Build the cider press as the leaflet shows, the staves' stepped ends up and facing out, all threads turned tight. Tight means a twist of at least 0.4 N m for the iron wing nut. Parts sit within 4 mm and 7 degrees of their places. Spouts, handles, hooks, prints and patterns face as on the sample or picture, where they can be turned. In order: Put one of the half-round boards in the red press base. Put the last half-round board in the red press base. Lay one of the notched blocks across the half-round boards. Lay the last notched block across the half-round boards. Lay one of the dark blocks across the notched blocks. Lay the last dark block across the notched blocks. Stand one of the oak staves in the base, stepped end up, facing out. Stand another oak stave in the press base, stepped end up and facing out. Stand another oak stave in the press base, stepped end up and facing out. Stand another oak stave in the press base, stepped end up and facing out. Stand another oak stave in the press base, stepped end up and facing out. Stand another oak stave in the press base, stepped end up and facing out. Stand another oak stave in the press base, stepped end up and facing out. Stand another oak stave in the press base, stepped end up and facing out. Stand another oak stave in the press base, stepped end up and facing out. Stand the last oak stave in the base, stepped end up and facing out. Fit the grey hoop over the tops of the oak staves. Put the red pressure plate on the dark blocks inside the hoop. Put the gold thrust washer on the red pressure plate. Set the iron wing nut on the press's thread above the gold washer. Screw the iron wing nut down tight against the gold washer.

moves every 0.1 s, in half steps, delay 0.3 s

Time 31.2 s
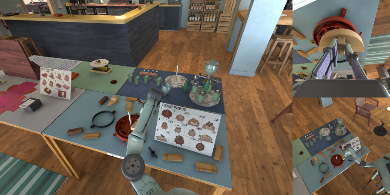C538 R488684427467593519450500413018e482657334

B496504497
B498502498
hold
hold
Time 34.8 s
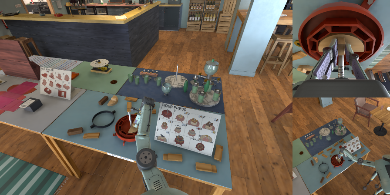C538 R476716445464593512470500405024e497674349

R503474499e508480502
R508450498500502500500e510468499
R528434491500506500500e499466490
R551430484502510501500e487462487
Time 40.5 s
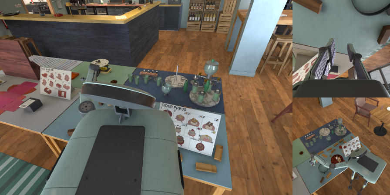C538 R380693513462593499503500400031e407662427

R574540556501514498500e531514542
R574542556500514500500e535514542
R574544556500514500500e538518542
R571546552501514498500
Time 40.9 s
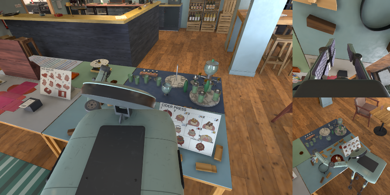C538 R396702526463593503492500400031e414666436

R568548550501516498500
R550546537500516500500
R532544524500514500500
R516526512
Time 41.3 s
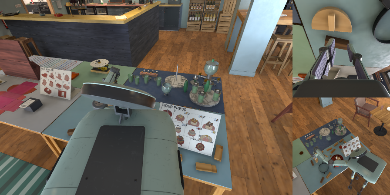C538 R412712538464593507481500402031e422671445

hold
hold
hold
R498528499502502501500
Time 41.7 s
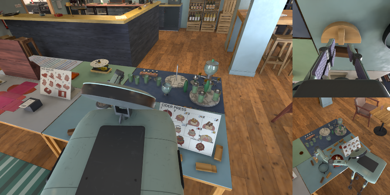C538 R416718541464593509475500403031e424674447

R498554499
R498552499
R500532500
hold
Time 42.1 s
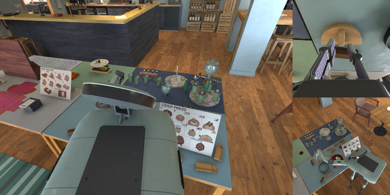C538 R416725541464593510474500403031e422678447

R500504500
hold
R498500499500500500470
hold
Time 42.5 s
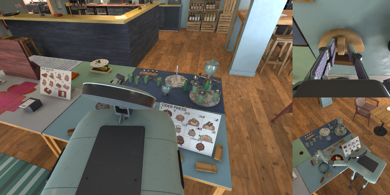C538 R416728541464593510474500403031e422680446

R500502500
hold
hold
R500500500
Re500492500
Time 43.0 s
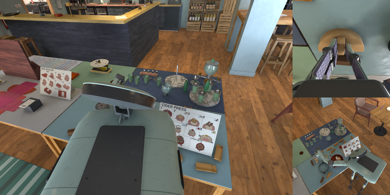C538 R416728541464593510474500403018e422680446

hold
hold
hold
R501482498500494500500
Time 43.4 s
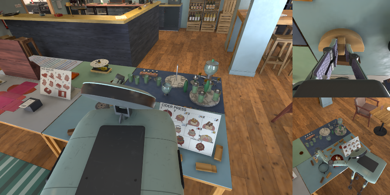C538 R416728541464593510474500403018e422679446

R502464492500486500500
R506458483501476498500
R508462472502466497500
R509470466502462497500
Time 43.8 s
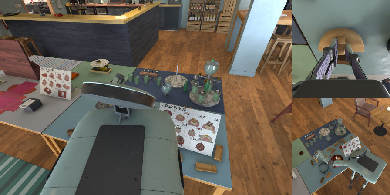C538 R416724540463593508479500402018e422677447

R509474461502462497500
R511478458502462497500e488480486
R514480457502462497500e486468480
R514480457502460497500e487462478
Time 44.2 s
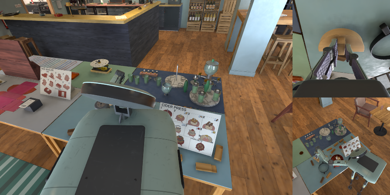C538 R418718533465594500506503400018e421675446

R514482457503460495500e487456478
R514486457503462495500e488452477
R512488456502462497500e491452476
R512488456502460497500e490466478
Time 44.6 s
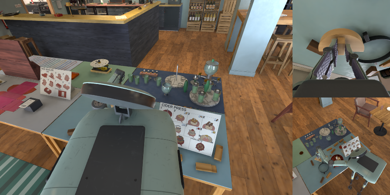C538 R421714524468595493535505406018e418667441

R514488457502462497500
R514488457502462497500
R516488458499462497500
R516488458499460497500
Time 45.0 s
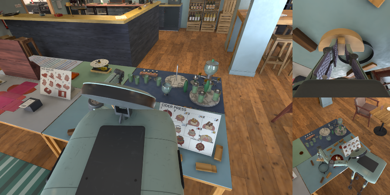C538 R424711514473596487560506420018e415660436

R517488456498460496500e486490480
R515486455498460496500e488480477
R516486458497462498500e494468475
R516486458497462498500e494470475
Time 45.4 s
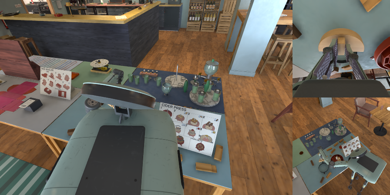C538 R428709505480596480581505441018e412659432

R517486459498462496500e489480475
R517488456498460496500e486488473
R517488459495462497500
R517488459495462497500
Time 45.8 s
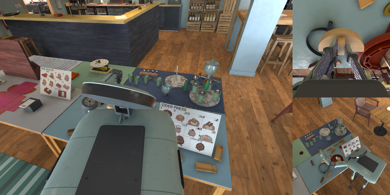C538 R431706496489596474594502467018e410653426

R517488459497462498500
R519488457497462498500
R519490457497462498500
R519492457497462498500
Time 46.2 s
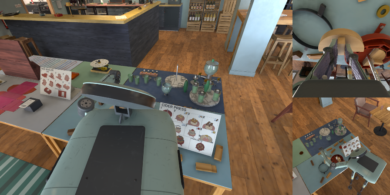C538 R435704487499595470600500496018e406652420

R519492457498460496500
R519494457498460496500
R519494457497462498500
R519496457497462498500
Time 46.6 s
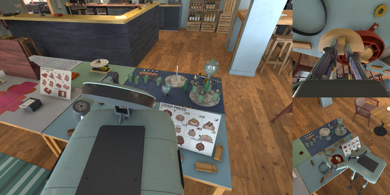C538 R440702477509595470597499525018e403650411

R517498459497462498500e482506456
R517498459497462498500e477518456
R516500461497462498500e482514456
R517502464497462498500e481522458
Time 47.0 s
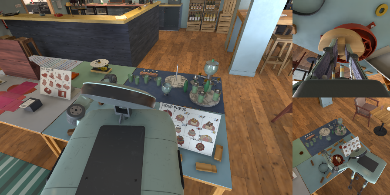C538 R444702468519594472585498552018e399649401

R517504464497462498500e482524456
R518506466497460498500
R516508470497462498500e488514458
R515510474497462498500e485528463
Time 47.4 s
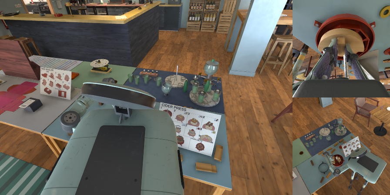C538 R448702460527593477567499575018e395653391

R513510482498464499500
R510512487498466499500
R509510493498472499500
R505506496498484499500
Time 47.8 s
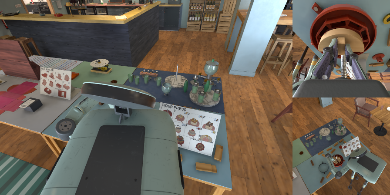C538 R451705454534593485543500591018e393657382

hold
hold
hold
R503508499
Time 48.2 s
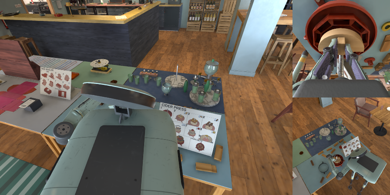C538 R452706453536593488530500595018e393656378

R508516498
R508516498
R503512499
R500514500
R500518500
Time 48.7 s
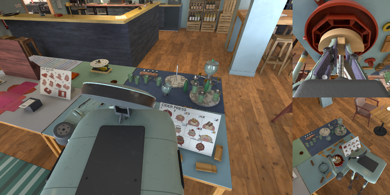C538 R453708453536593488530500595018e392657378

R500516500
R497514501
R497516501
R500520500
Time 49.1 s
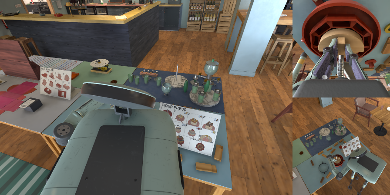C538 R454712453536593488530500595018e392659379

R503514499
hold
hold
R500502500500500500513
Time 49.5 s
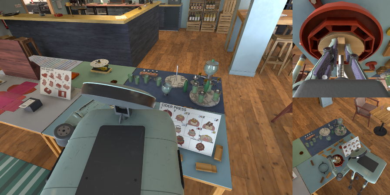C538 R453716453536593488530500595018e391661379

hold
hold
hold
hold
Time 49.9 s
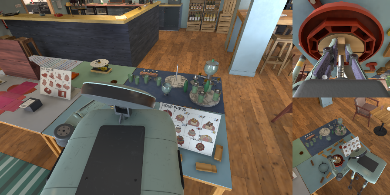C538 R453716453536593488530500595021e391661379

hold
R499486502500502500500
R501464503500504500500e507480504
R506456517500512500500e510476529
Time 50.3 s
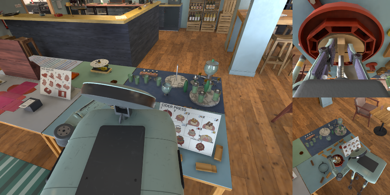C538 R453716453536593488530500595031e391661379

R514462539496524500500e510486569
R524474557494534499500e517492604
R533482566494536499500
R539486568493534500500
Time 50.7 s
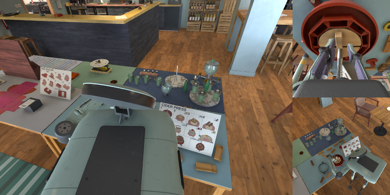C538 R455708457535592484539501592031e393657386

R546488567493536500500
R556490571496536500503
R564494569496534500500e565500609
R572494567497534501500
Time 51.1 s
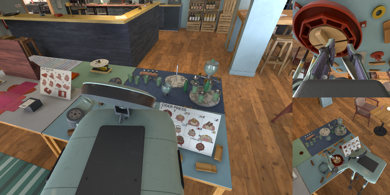C538 R463704472529591470563506577031e400657412

R581498567497534501500
R582502561500532500503
R584506558502532501500e592506581
R587508552503530502500e595504571
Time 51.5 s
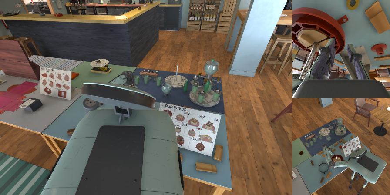C538 R478703487520589460581508558032e416658436

R594510549506530501500e599506564
R593512544509530501500e597504551
R594512538512532503500
R598514535517532503500
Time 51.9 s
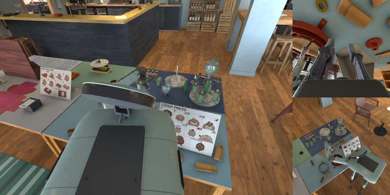C538 R498704499509590457592508538034e438660453

R600518532520530502500
R595524532523528500500e578502519
R590528533527526498500e567498512
R580534534528524496500e551502508
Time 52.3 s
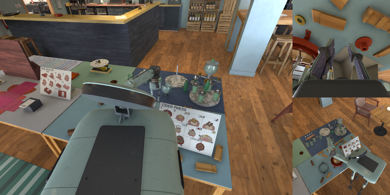C538 R518707506498594466599508515034e459661461

R573542534527524493500e536510505
R555546528524522491500
R534544518520520491500
R517534510514514492500
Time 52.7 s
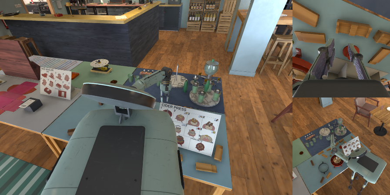C538 R537715513495599484600504497034e472662463

hold
R499502502
hold
hold
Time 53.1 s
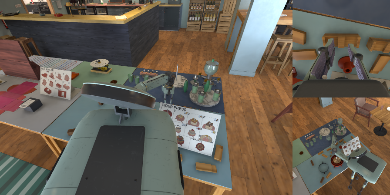C538 R542721516498600494599501487034e471665464

R500520500
R501540503
R501540503
R500528500
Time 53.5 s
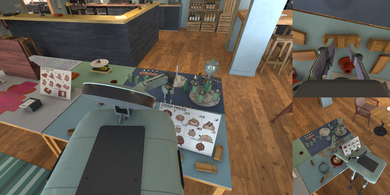C538 R541723516499600495599501487034e471666464

R498512499
R498504499501500498500
hold
R500500500500500500467
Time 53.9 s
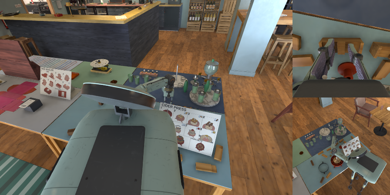C538 R541729516499600495599501487034e470669465

hold
R500502500
hold
hold
